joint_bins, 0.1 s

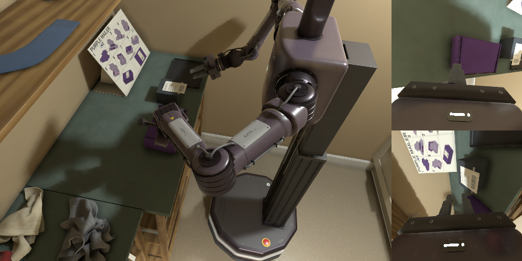R joints 25 88 -85 129 37 -22 155, 446 -268 971, 88 21 -42, -43 -2 -90, 24. L joints 79 55 -98 109 -48 -9 139, 495 130 938, 27 -37 -89, -3 -92 38, 0. Torso joints 802. Base. Camera 248 834 1823, 10 -65 -75, -98 -20 4

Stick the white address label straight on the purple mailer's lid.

134 111 107 108 152 141 120 56 128 128 128 128 128 128 128 1 128 128 128 128
